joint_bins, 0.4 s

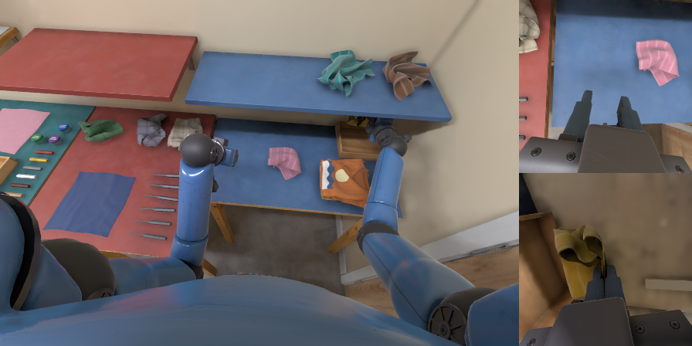R joints 17 26 70 35 -30 -127, 782 -366 957, 95 1 -31, 31 0 95, 6. L joints -9 4 136 1 -107 0, 491 151 1011, 54 -9 -84, -16 -99 0, 37. Torso joints 674. Base. Camera 98 7 1584, 51 6 -86, 11 -99 0

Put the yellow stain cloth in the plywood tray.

128 141 98 145 142 109 10 128 128 128 128 128 128 101 128 128 128 128
